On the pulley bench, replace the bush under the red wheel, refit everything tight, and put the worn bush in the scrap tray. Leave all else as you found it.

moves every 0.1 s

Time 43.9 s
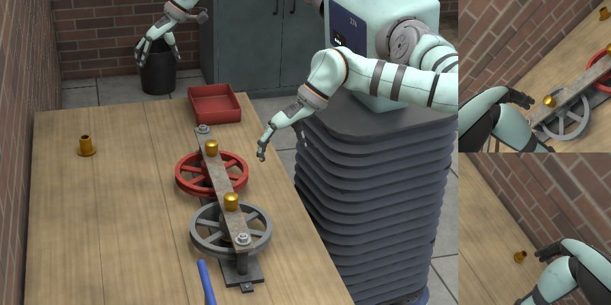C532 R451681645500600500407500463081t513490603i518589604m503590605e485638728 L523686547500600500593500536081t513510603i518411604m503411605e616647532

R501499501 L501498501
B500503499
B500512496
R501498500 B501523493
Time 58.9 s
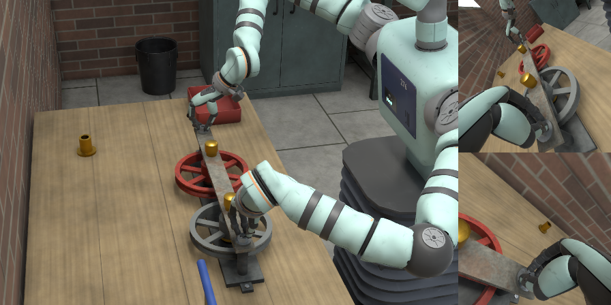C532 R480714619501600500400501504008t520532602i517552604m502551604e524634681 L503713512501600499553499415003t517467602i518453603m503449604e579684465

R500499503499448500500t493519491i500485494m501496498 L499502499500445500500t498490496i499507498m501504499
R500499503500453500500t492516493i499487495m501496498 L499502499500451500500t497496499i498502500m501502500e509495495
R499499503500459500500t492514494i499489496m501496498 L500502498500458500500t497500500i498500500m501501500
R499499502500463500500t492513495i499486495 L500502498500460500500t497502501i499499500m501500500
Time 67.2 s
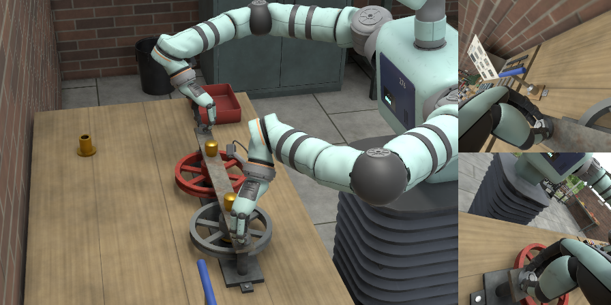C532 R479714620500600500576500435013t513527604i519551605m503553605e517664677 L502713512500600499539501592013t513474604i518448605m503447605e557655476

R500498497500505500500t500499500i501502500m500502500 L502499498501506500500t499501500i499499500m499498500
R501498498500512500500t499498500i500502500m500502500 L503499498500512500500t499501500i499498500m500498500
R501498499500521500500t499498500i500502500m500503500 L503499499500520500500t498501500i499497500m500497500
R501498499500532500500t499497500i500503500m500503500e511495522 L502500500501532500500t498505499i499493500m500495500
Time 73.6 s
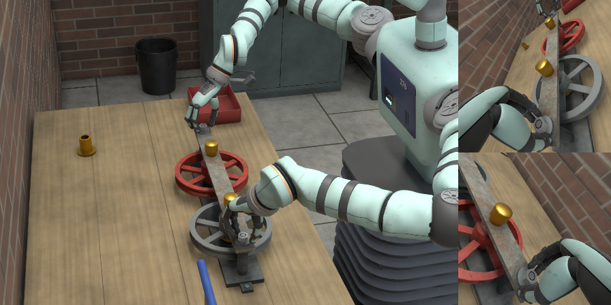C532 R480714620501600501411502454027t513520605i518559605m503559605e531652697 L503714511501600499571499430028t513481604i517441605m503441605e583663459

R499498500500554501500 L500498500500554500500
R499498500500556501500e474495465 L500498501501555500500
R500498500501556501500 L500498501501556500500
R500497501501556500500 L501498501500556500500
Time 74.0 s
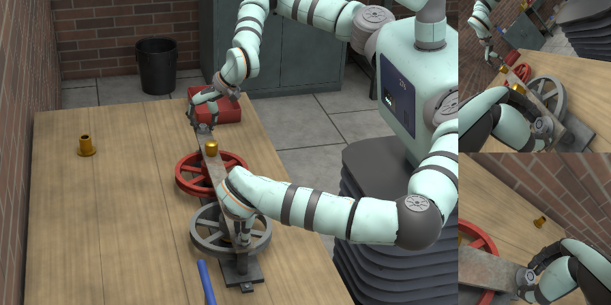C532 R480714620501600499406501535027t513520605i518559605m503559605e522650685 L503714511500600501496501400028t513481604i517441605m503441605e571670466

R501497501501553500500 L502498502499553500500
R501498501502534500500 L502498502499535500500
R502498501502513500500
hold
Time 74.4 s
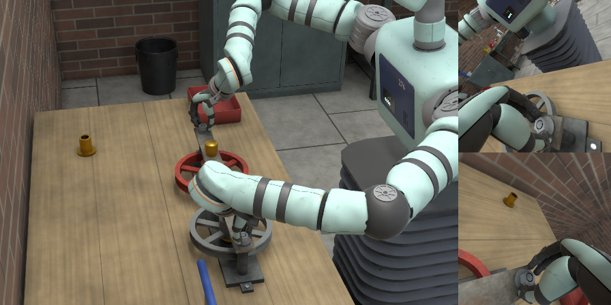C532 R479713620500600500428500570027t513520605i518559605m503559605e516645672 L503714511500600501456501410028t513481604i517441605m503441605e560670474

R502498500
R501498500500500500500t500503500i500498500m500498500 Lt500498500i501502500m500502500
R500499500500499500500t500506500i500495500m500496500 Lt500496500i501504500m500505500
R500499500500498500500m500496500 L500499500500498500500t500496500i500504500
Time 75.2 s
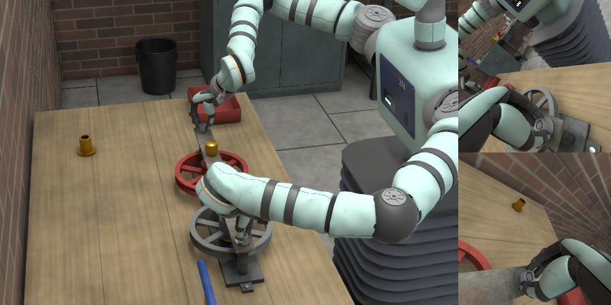C532 R479713620500600500420500560015t513526604i518553605m503554605e517647675 L503714511500600500469500405017t513476604i518447605m503447605e563670472

R501499501499463500500t505537478i499476488m501489494 L501499501500463500500t503475490i499516494m501508496
R501498501499451500500i499475488m501491496 L501498501499451500500t506461477i498526487m501514493e533494478
R500498501500446500500t506535480i499474488m500490496 L500498501500446500500t506461477i498525487
R500498501499445500500t507531483i498476489m500491496 L499498500500446501500t504465480m500514494
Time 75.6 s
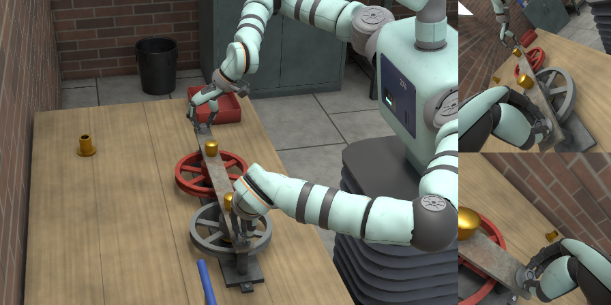C532 R480713620501600501401501486010t510530603i519553605m503552604e525652690 L503714512501600499545499411009t516471603i519451604m504448605e576668463

R500498500499446500500t508527487i498480492m500492497e521499525 L499498499500447501500t502469484i498520490
R500499500499448500500t507521491i498484494m501495498 L499498499501449501500t500473487i498517492m500511495
R500499500499450500500t506514495i497489496m501497499 L499498498501451501500t498480492i498513495m501508497
R501498498500451500500t507508498i495492498m500499500 L500499498500452500500t496487495i498507497m501505498
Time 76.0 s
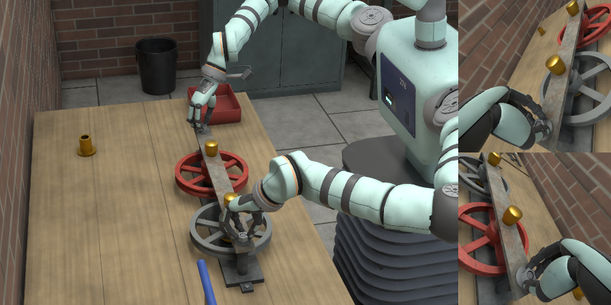C532 R480713620501600500432501427011t510530603i519554605m503552604e532652698 L503713512501600500591499458008t516472603i522453604m503449605e584661459

R500499498500451500500t506504499i498494498m500501500 L500499498500450500500t496493498i495501500m501503499
R501499499499448500500t504504499i499494499 L500499497500447500500t496496499i498501500m501503499
R502498498499445500500 L500499497499445500500t496498500i499501500m501503499
R503499498500444500500t501508498i499490497m500499500 L501499497499444500500t496499499i499501499m501503499
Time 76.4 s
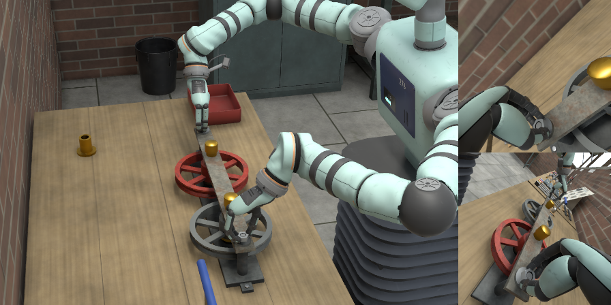C532 R479713620501600500513500401014t514527604i517555606m503553604e527659693 L502713512501600501590499544013t514474604i518449605m504448605e574661463

R503498498500444501500t502516494i500485495m500496499 L502499497499444500500t497499499m500503499
R503498499500444501500t502523491i500482493m500494498 L502499498499445500500t498496499
R503498499500454500500e479502461 L502498498499455500500t499491498i500505499m500504499
R503498499501476500500t503522491i499484494 L503497498499477501500t500481494i500511497m500507498
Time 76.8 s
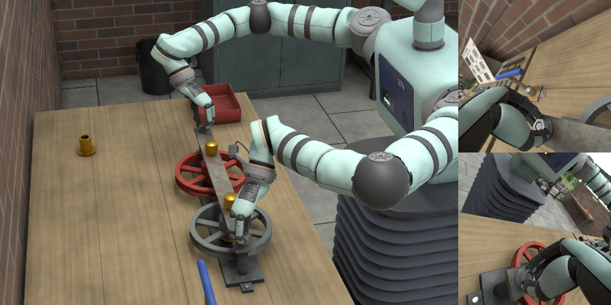C532 R479713620501600498575498434011t513528604i519553605m503550603e517664678 L502714511500600500540500592014t512475604i518449605m504449605e558655475

Rt503520492i498486495m501498499 L503497499t502471488i499516494m500509496
Rt503517494i498488496m501500500
Rt503514496i499490497 L503498499500500500500t502475490i499514495
Rt503512496i499491497m500500501 Lt500482493i500510496m501507497
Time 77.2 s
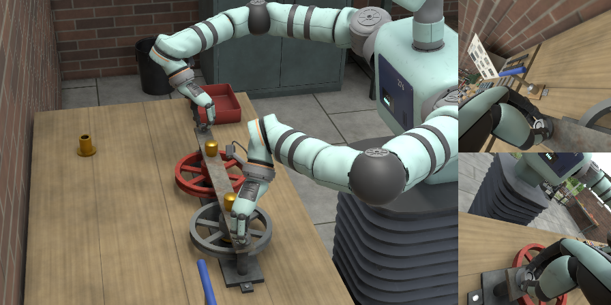C532 R479713620501600499577499436012t513527604i518553605m504551604e517663677 L502713512500600500537500593011t513474604i518450605m503449605e557654476

Rt503511497i499492498m500501501 Lt499487496i500507498m501505498
Rt502506498i499496499 Lt499493498i499504499m500503499
R503498500501502501500t500501500i501500500m500500499 L502498499500502500500t500499500i499501500m499500500
R503499500501504501500t500500499i501501500m500500499 L502498499500504500500t499500500i499500500m499499500
R502499500501505500500t500499500i500502500m500501499 L503498499501505500500t500501500i500499500m500498500
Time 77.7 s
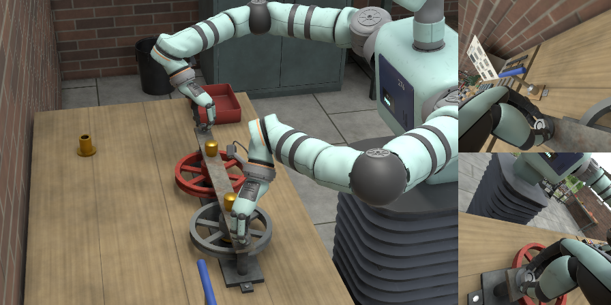C532 R479713620500600499575500434015t512525605i518554605m504552604e517663678 L502713511500600499540501592015t514476605i518448606m503449605e557655476

R502498500501510500500t501499500i500503500m500502500 L502499499501511500500t499501499i500498499m500498499
R502498500500519500500t501498500i500503500m500503500 L502499499500520501500t499502499i500498499m500497499
R502498500500531500500t501494500i500504500m500506501 L502498500501531501500t499505500i500494500m500493500
R502499500500544500500 L501499500501544500500t498505500e532515477
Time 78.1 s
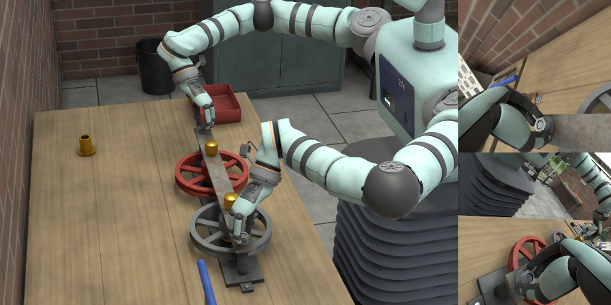C532 R479713620500600500553500415022t512522605i518557605m504555604e520663684 L503713511500600500564500577021t514479604i518445605m503445605e563659470

R501499500500552500500t501496500m500504501 L501499500500553500500t499503500
R501498501500555501500t500499500 L501498500500556501500t499500500m501498500
R501499501500554501500 L501498500501555501500t500499500
R500498500500551500500t500501500 L500498499501552501500
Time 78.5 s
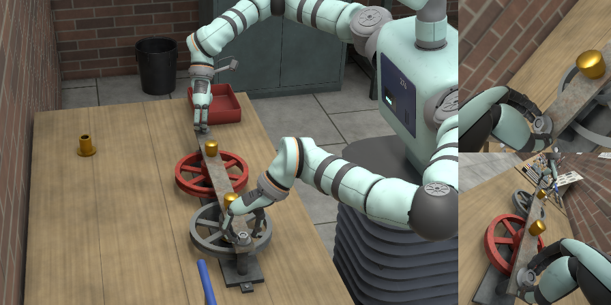C532 R480713620500600501475501403028t513519605i518559605m504559605e530656697 L503714512502600499600498508028t513481604i518441605m503441605e579661461

R501498499500549500500 L499497499501550501500
R502499499499548500500 L499497499501549502500
R501498500499548501500 L500497499501549502500
R500498500500551501500e487498486 L500497500501551501500
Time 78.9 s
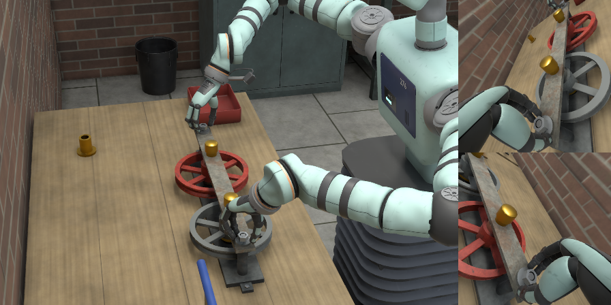C532 R480714620501600500417501444027t513519604i518559605m504559605e531651697 L503713511501600499579499438027t513481604i518441605m504440605e583662460

R500498500500554501500 L500498500501553500500
R499498500500555501500 L500498500501555500500
R499497500501556501500e473492459 L501497501501556501500
R501498500501556500500 L502498502501555500500
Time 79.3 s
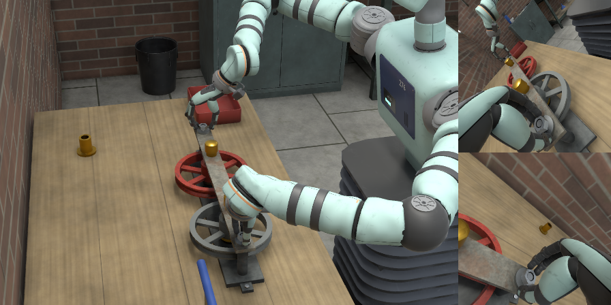C532 R479713620501600499403501523027t513519604i518559605m504559605e522649685 L503713511500600500508500400027t513481604i518441605m504440605e571669466

R501497500501554500500 L502498501500554500500
R501497501502537500500 L501498501499537501500
R501497501502515500500 L501498501499514500500
R502498501
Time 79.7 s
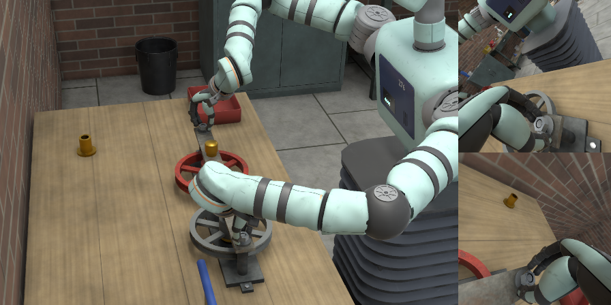C532 R479713620500600500428500569027t513519604i518559605m504559605e516644671 L502714511500600501457501410027t513481604i518441605m504440605e560670474

L502497501499500500500
Rt500502500i500498500m500499500 Lt500499500i500502500m500501500
R501499500500499500500t500505500i500495500m500496500 Lt500495500i500505500m500505500
R501499500500498500500t500505500i500495500 L501499500500498500500i500505500
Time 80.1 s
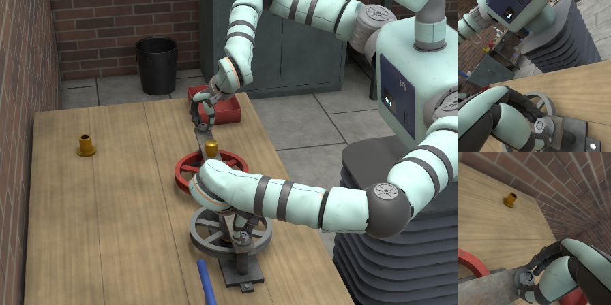C532 R480713620500600500428500569024t513521604i518557605m504558605e516644671 L503713511500600500456500410025t513480604i518443605m504442605e560670474

R501499500500496500500t500505500i500495500m500496500 L501499501500496500500i500505500m500505500
R501499501500494500500i500498499m500499500 L501499501500493500500t500496500m500504500
R501498501500486500500t501517494i499488496m500495498 L501498501500486500500t501492498i499507498m500502499
R501498500499477500500t504532484i499478490m500490495 L502498500500477500500t502477491i499516494m500506497
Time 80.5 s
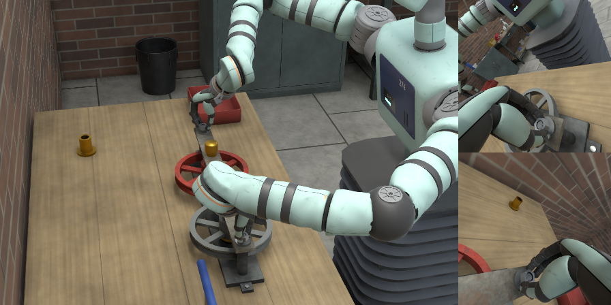C532 R479713620500600500422500563017t513525605i518554605m504554605e517646674 L503713511500600500464500407017t513476604i518446606m504447605e562670472

R502499500499465500500t506539476i499472486m500487494 L502499500499464500500t503476490i499517493m500506497e525498482
R502498501500453500500t506537478i500472486 L501499500499452500500t502479492
R501498501500446500500i502471485 L501498501500447501500t503477490i499517493m500507497
R501498500499444500500t504533480i501473487m502491496e525504535 L500498500501446501500t503475488i498518492m500508496
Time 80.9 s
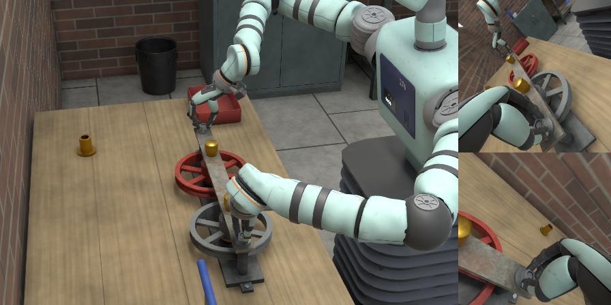C532 R480713620501600500400501499010t513529603i517554605m502550603e525651690 L503713511501600499533498406012t513473604i519449605m503447604e576668463

R501499500499446500500t503528485i499477490m502494498 L500498500501447501500t504471486i498519491m501511496
R502499499500448500500t503521491i499482493m501496499 L500498500500449501500i498520491
R502499499500450499500t503514495i498486495m500498499 L500499499500450500500t502472486
R501499499500452499500t504507498i497491497m500499499e501511503 L500499499501451500500t500475489i501518493m500508497
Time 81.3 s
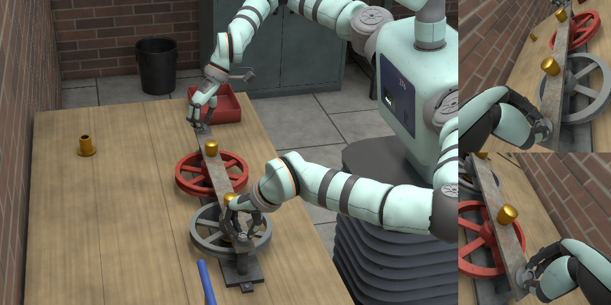C532 R480713620501600501431501428011t510530603i520553605m503552604e532651698 L503713512501600499590499456010t515472604i517449605m504448604e583660459

R501499499499451500500t505502499i498494498m501500500 L501499499500451501500t499481493i500514495m500506498
R502499500499447500500t504502500i499494499m501501501 L501499499500448501500t498486495i499510497m500504499
R502498500499445500500t503507498i499491497m500499500 L500499498500445500500t498491497i498506498m500503499
R503498499500444500500t503515495i499486495m500496498 L500499498500444500500t498495498i499505498m500503499
